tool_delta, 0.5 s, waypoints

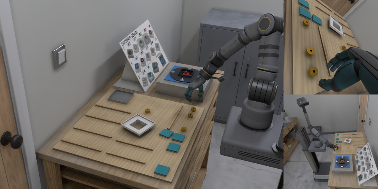R 273 878 1476, 0 100 0, -94 0 -35, 30, tips 13 19 105, 17 61 105, 3 62 105. Base. Camera 947, 1 50 86, 100 -2 0

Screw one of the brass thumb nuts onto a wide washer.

R517508524500500493502t500498500i500500499m500500500 B500500500
